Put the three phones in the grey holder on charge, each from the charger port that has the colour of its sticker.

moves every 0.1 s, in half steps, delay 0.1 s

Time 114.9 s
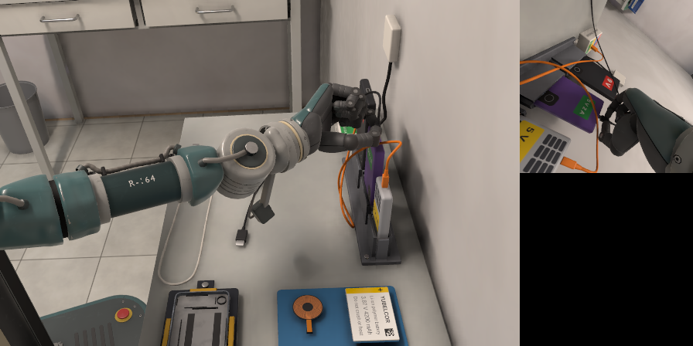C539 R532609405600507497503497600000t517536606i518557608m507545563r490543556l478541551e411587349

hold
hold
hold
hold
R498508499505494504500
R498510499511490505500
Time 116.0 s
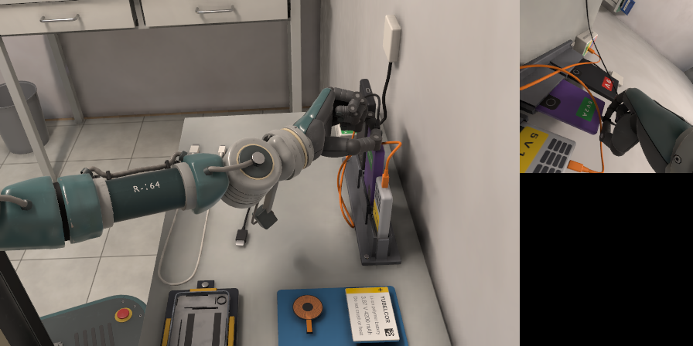C539 R533610404600509502498492600000t516537605i518557608m507545563r490543556l478541551e412586348

Rt504520488
hold
hold
R498502501
R498498501
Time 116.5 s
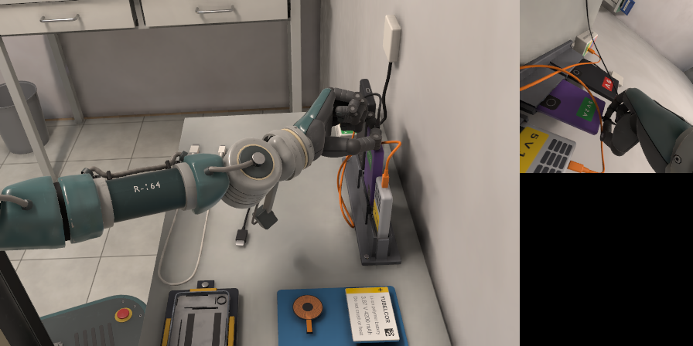C539 R533610405600509502498492600000t515538605i518557608m507545563r490543556l478541551e412586348

R498496501
hold
hold
hold
hold
hold
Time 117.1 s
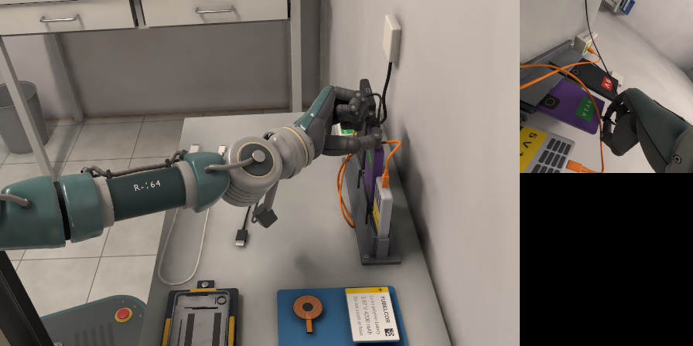C539 R533610405600509502498492600000t516538605i518557608m507545563r490543556l478541551e412586348

R498496501
R496494501
R479492500496496505500
R461492498491490510500
R450498494482482520500
R448506494476474529500
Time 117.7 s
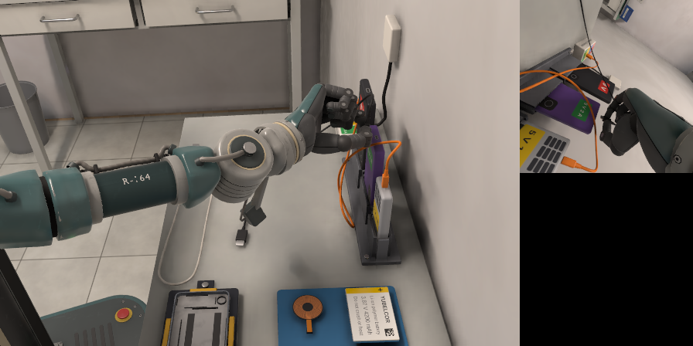C539 R526609404598518508492499600000t516538605i518557608m507545563r490543556l478541551e412575339

R450514493472470534500
R455518490471468536500
R459520484471468536500e543400487
R459524483471470536500e526442497
R459528484471470536500
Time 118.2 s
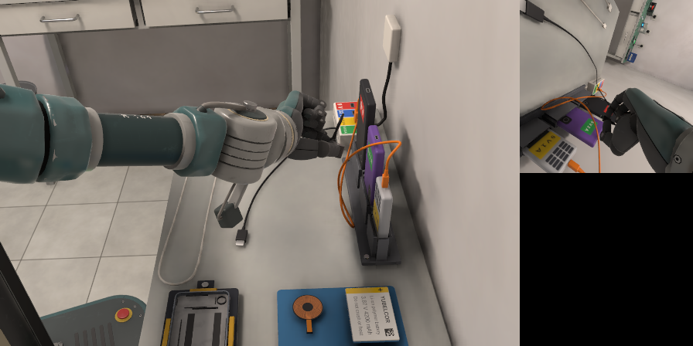C539 R514616401582551526462517591000t516538605i518557608m507545563r490543556l478541551e424545332

R462530486471470538500
R464534486469470537500
R468534489469470537500
R470536490471470536500
R469538492471470536500
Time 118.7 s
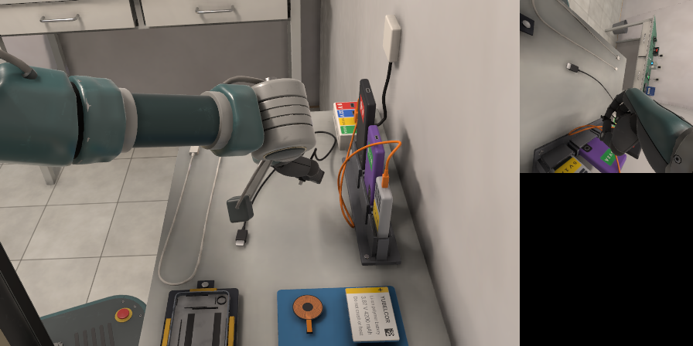C539 R504626397553581526432521570000t516538605i518557608m507545563r490543556l478541551e431549336

R469540492471470536500
R472540494471470536500
R474542495471468536500
R474544495471468536500
R478546498472472534500
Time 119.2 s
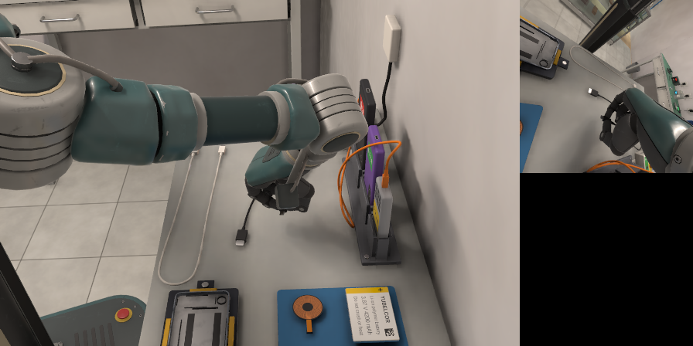C539 R496638393517598512410510543000t516538605i518557608m507545563r490543556l478541551e444559348

R482546499476474529500e550530566
R485542502484482520500
R487536501490490512500
R489522501
R496508501
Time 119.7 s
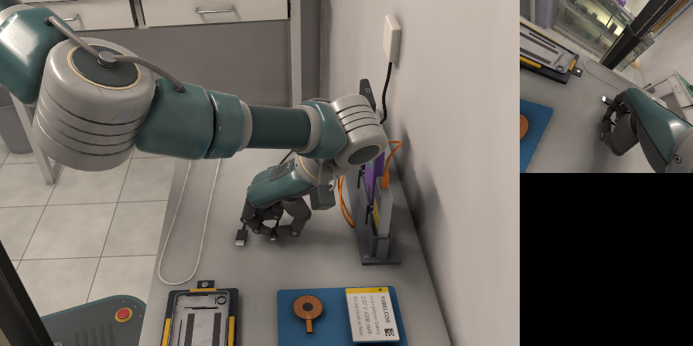C539 R492648392499600500404500529000t516538605i518557608m507545563r490543556l478541551e451565359

hold
hold
R497504503
R497508503
R498510501
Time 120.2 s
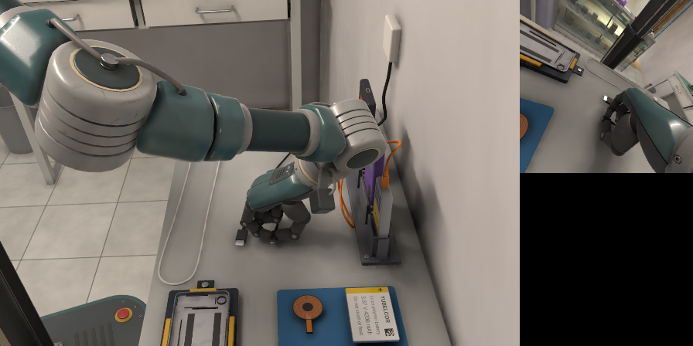C539 R492650392500600500404500529000t516538605i518557608m507545563r490543556l478541551e451566360

R498508501
hold
R498502501
hold
hold
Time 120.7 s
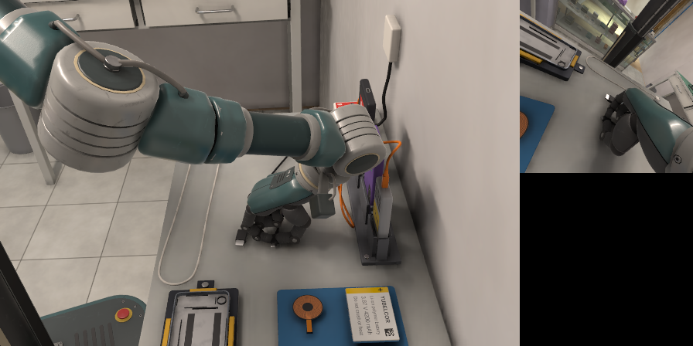C539 R492651392500600500404500529000t516538605i518557608m507545563r490543556l478541551e451566361

hold
Rt503515491i504483489
R497498503t501505498i501494497
Rt500499500i500501500
R499498504t500499500
R500498506501494498500t500499500i500502500
R501498513501490498500t500498500i500502500
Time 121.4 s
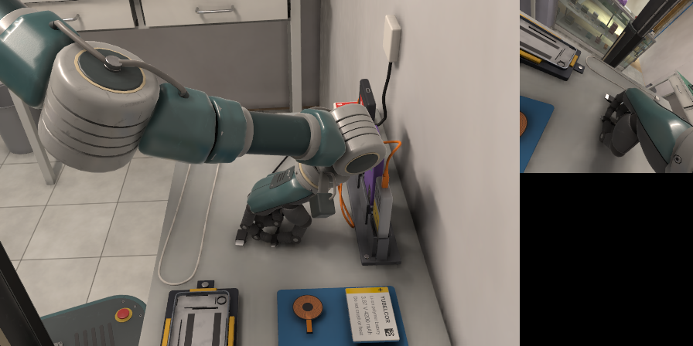C539 R493651392500600500404500529001t516536605i518559609m507545563r490543556l478541551e452566361

R502498517500492500500t500496500i499504500
R502500517t500496500
R501500513t501498500i500503499m500499503r500499502l500499502
R499498510t501500500m500499504r500498502
Ri500502500r500499502
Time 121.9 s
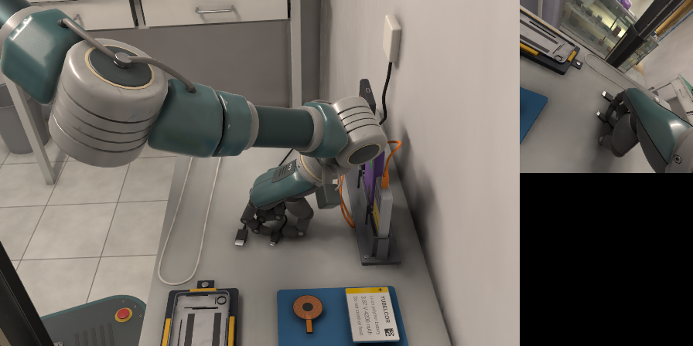C539 R494651396500600500403500524007t516532605i518563608m507544564r490542557l478541552e453567364

Ri500501500m500499505r500498503l501498503
Rt501499501i500499500m500500506r500498503l501498503
Ri500499500m499500506r500499505l501498503
Rr500500504l500500502
Rm500500502l500500502
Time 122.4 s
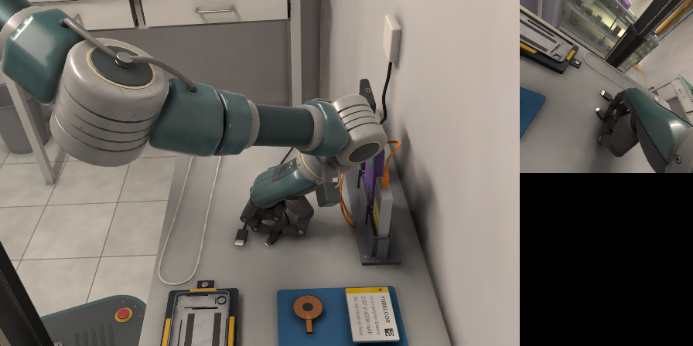C539 R494651396500600500403500524007t517531606i518563608m506544572r490540562l479538556e453567364

Rr500500502
R498498501500506500500m500500501r500500502l501500502
R499498502500522500500
R500500500500534500500
R500500500500540500500l500501501
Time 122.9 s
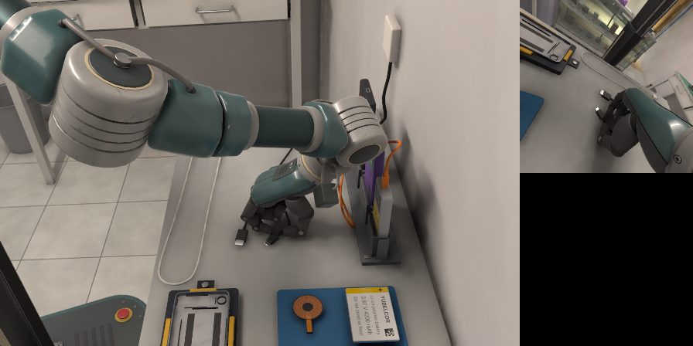C539 R494651396500600500406500534007t517531606i518563608m506543574r490540566l479538559e452567362

R498498499500540500500
R500498500501540498500
R499498502501534498500
R498498501500520500500
hold
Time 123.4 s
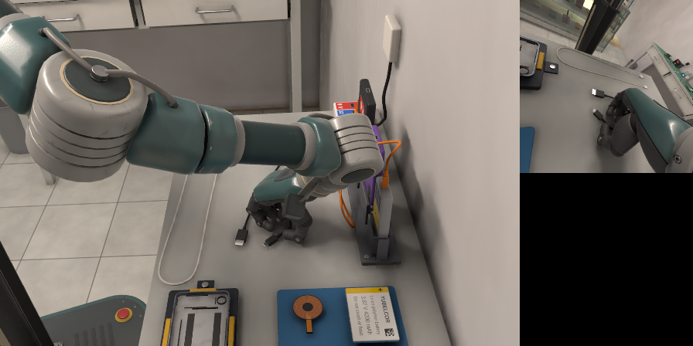C539 R495651396500600500423500564007t517531606i518563608m506543574r490540566l479539560e448567357

hold
R496500499500502500500
R493500494500506500500
hold
hold
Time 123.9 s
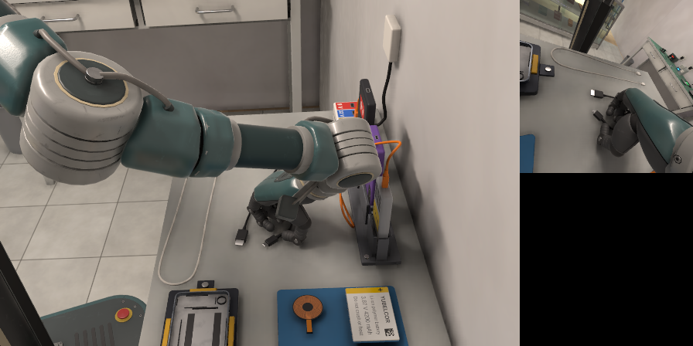C539 R494651395500600500425500567007t517531606i518563608m506543574r490540566l479539560e448567356

hold
R500496500
R501494498498502499500
R501490496500514500500
R499486496501526498500
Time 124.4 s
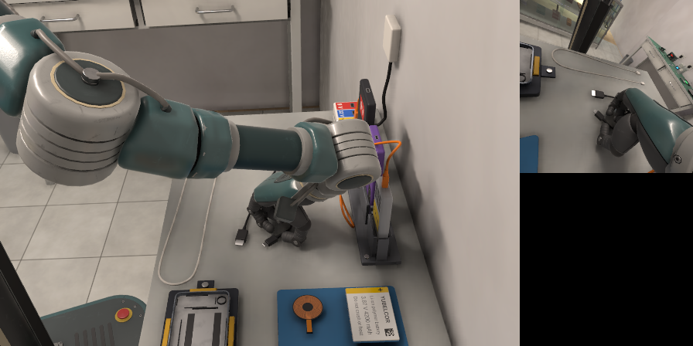C539 R494650395500600500426500568007t517531606i518563608m506543574r490540566l479539560e447566355

R499486496501532498500
R500488494500532500500
R499494498500520500500
hold
hold
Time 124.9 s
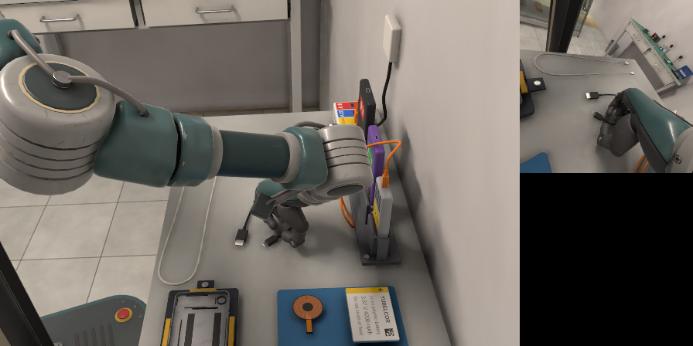C539 R495648393500600500444500583007t517531606i518563608m506543574r490540566l479539560e443564351

hold
R498504501
R497508503
R496510505
R498508506
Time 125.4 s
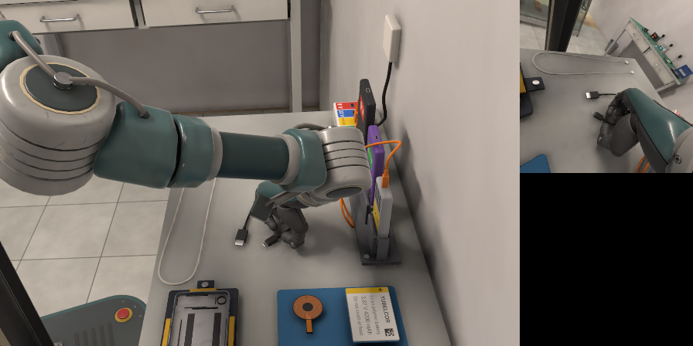C539 R495649394500600500444500583007t517531606i518563608m506543574r490540566l479539560e444565351

R497506503
R498504501500502500500
hold
hold
hold
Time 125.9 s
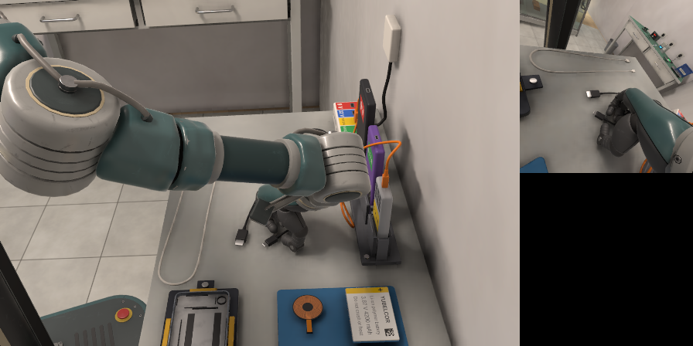C539 R495651394500600500445500583007t517531606i518563608m506543574r490540566l479539560e444566352

R498502499500498500500t500505500i500495500
R497504497
hold
R498504499500500500500i500496500
R498504499i500496500
Rt500501500i500496501
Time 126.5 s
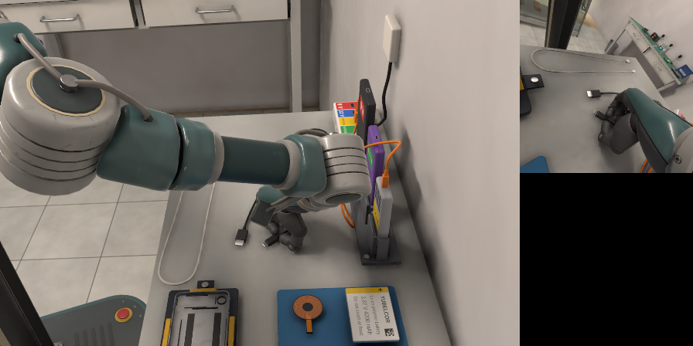C539 R495651394500600500444499583000t518536606i518558607m506543574r490540566l479539560e444566353

Rt500502500i500496501
Rt500503500i500496501
Ri501496500
Rt500501499i500498499
Rt501505497i501494497m500500498r500501498l500500498
